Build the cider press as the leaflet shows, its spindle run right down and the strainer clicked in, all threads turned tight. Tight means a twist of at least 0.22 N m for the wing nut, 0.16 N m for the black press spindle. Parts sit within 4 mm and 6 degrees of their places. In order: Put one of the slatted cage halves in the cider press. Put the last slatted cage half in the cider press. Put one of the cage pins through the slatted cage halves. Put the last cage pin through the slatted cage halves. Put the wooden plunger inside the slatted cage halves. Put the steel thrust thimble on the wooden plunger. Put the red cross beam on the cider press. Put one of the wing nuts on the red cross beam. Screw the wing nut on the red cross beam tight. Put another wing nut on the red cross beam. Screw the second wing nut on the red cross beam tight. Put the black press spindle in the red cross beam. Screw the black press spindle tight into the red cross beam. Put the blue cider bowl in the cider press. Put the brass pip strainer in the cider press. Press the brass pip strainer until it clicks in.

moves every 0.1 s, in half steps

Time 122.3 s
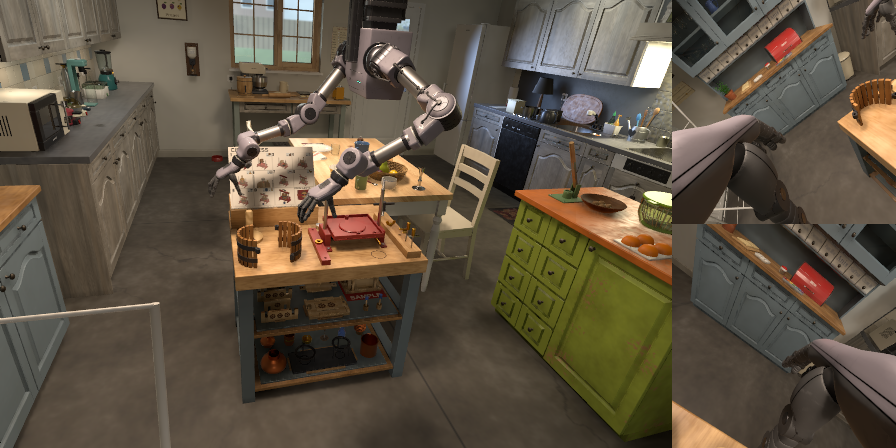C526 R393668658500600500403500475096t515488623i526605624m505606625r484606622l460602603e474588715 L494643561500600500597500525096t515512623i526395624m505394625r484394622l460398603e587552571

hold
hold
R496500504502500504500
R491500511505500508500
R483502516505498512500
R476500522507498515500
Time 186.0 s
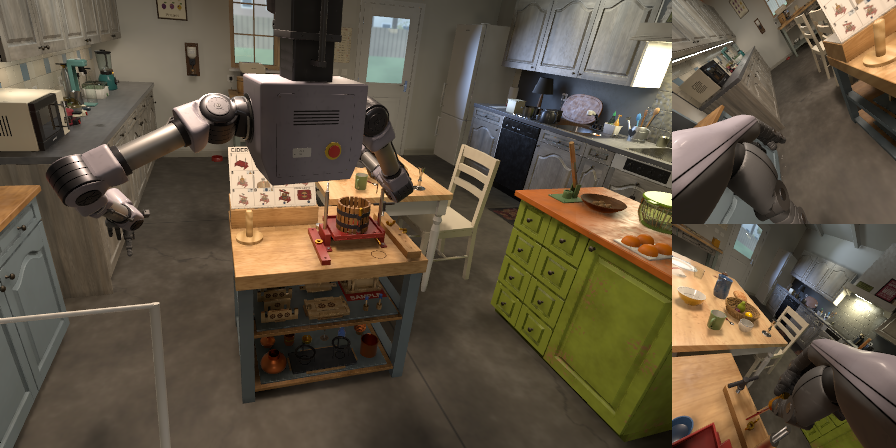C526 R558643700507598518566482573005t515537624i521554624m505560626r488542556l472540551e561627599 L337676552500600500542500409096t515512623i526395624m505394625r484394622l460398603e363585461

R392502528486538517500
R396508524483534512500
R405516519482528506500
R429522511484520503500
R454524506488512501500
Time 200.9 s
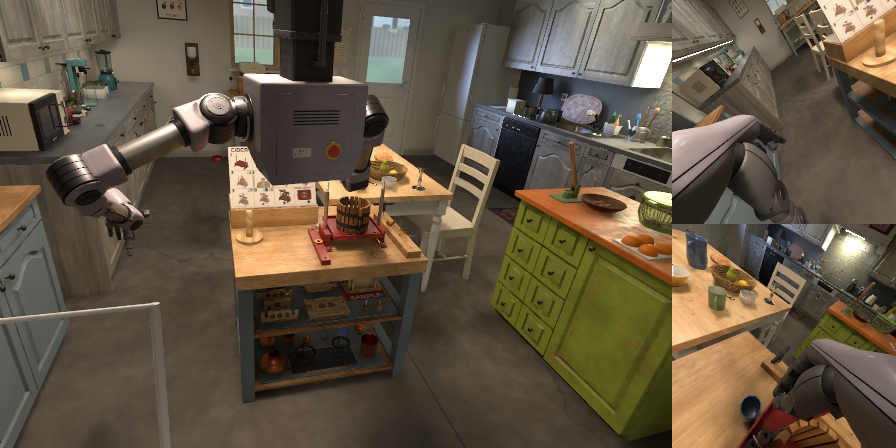C526 R532665712491599511586503551000t515542625i521552626m505550625r489541562l473538557e527625613 L337676552500600500542500409096t515512623i526395624m505394625r484394622l460398603e363585461

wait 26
R500500500502500500500
R500500500504500500500
R500500500506500499500
R500500500508500499500
R500500500508500499500
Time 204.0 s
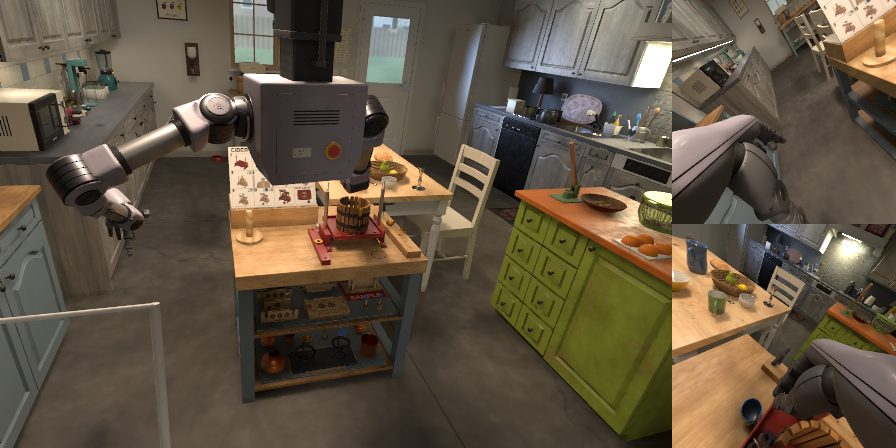C526 R533665712491598515586500551000t515542625i521552626m505550625r489541562l473538557e527626611 L337676552500600500542500409096t515512623i526395624m505394625r484394622l460398603e363585461

R500502500506500499500
hold
R500500500502500500500
hold
hold
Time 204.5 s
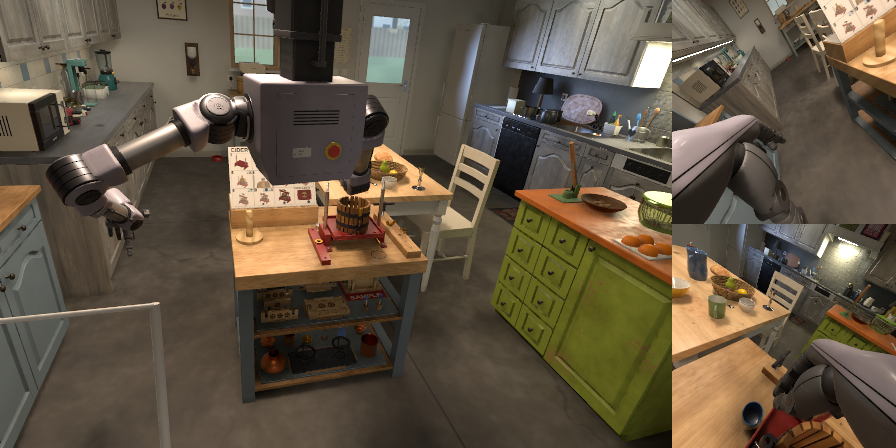C526 R533665712491598518586498551000t515542625i521552626m505550625r489541562l473538557e528627610 L337676552500600500542500409096t515512623i526395624m505394625r484394622l460398603e363585461

hold
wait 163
R497502494498494500500
R497502486496482500500t500501500i500500499m500502500r500500501
R495504468494462499500t500492500i501509500m500510500r500500502l500500501
R493508450490442497500t500485500i502517501m500517500r500499503l500499502
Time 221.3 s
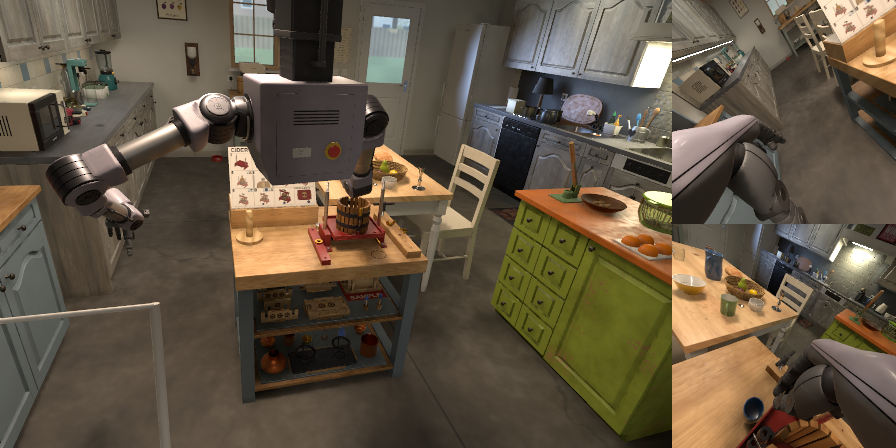C526 R532666709489598514578499563000t515540625i521554625m505553625r489541563l473538557e531630606 L337676552500600500542500409096t515512623i526395624m505394625r484394622l460398603e363585461

R492508436489428495500t500485500i501514500m500515500l500499502
R492506430489418493500r500500502
R491504425493414489500l500500501
R489502425495414488500i500501500
R488502431497422488500
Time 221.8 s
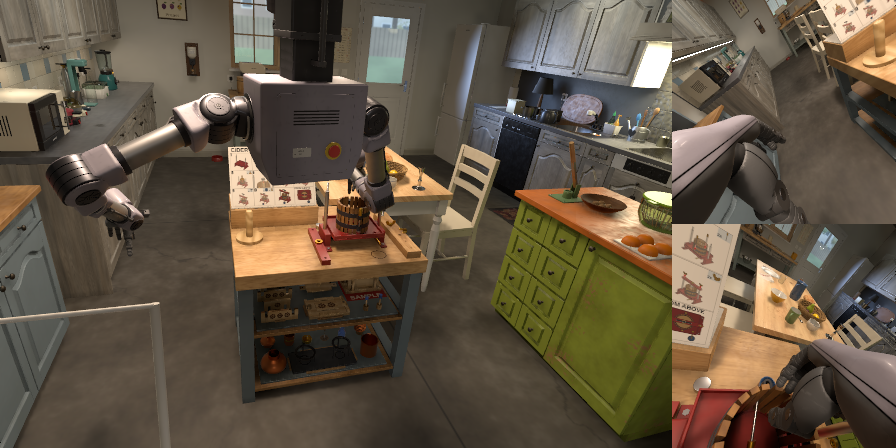C526 R529667690494600500517501599028t515525625i522568625m505568625r489540566l473537559e550635589 L337676552500600500542500409096t515512623i526395624m505394625r484394622l460398603e362585462

R491500447499438490500
R495500464499458494500
R498500480500478498500
hold
hold
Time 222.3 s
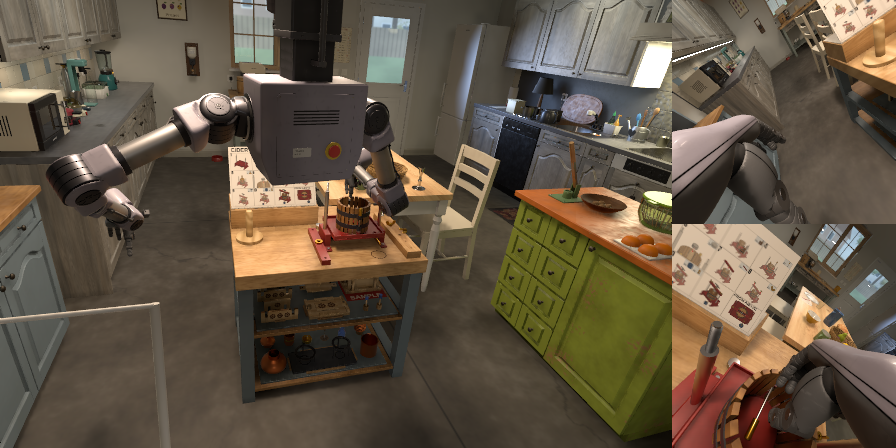C526 R528667682500600499484501599028t515525625i522568625m505568625r489540566l473537560e560634583 L337676552500600500542500409096t515512623i526395624m505394625r484394622l460398603e363585461

R500500500498500500500
hold
hold
B500499501
B499493506
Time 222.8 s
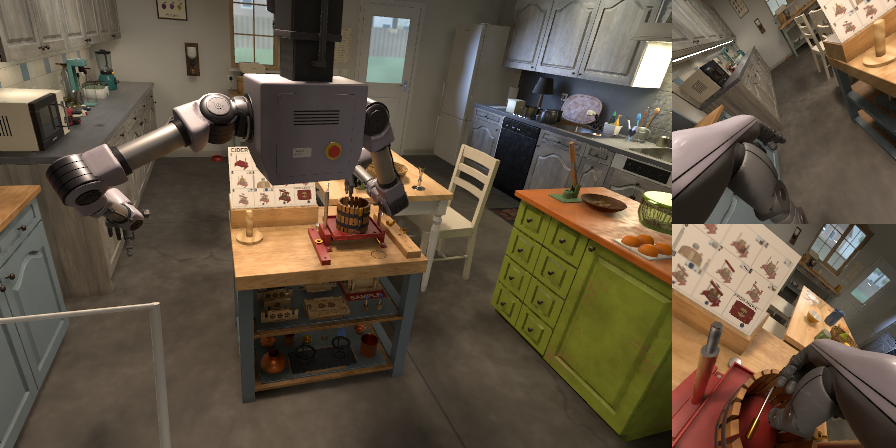C526 R528667682500600498484502599028t515525625i522568625m505568625r489540566l473537560e560634583 L337676551500600500542500409096t515512623i526395624m505394625r484394622l460398603e363585461

B498482515
B498469525
B497456535
B497446543
B497440549
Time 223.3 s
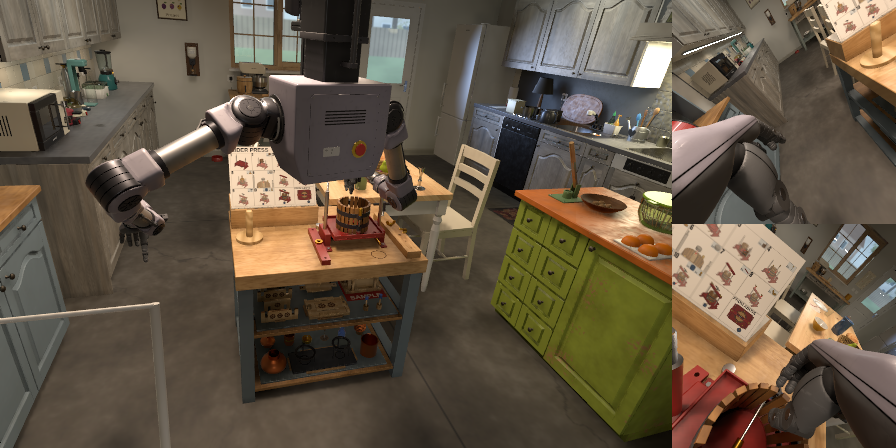C526 R529667694500600498472502596028t515525625i522568625m505568625r489540566l473537560e570634598 L354676542500600500552500415096t515512623i526395624m505394625r484394622l460398603e386585456

B497436552
B497436553
R500500500 B497437552
B497443547
B497451540
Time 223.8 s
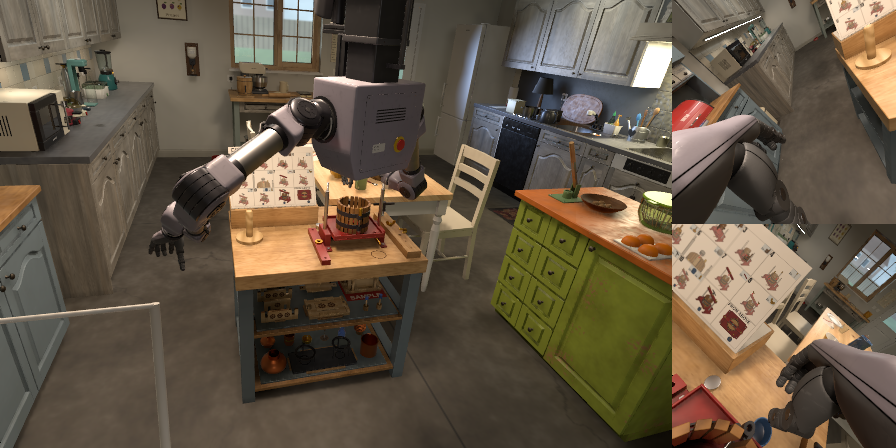C526 R527667714501600498455502589028t515525625i522568625m505568625r489540566l473537560e585634627 L384676532500600500567500426096t515512623i526395624m505394625r484394622l460398603e431585454

B497463531
B498474521
B499487511
hold
hold
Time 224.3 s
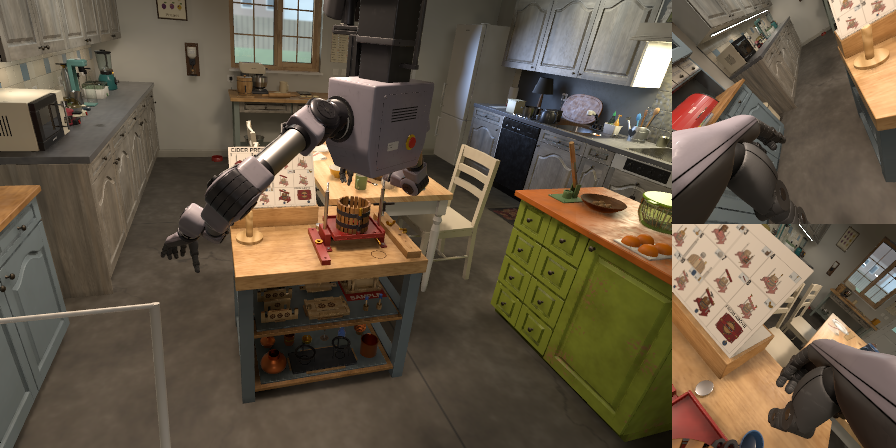C526 R525667719501600498450502587028t515525625i522568625m505568625r489540566l473537560e590634638 L392676530500600500571500430096t515512623i526395624m505394625r484394622l460398603e448585455

hold
hold
hold
hold
R501500492502492498500
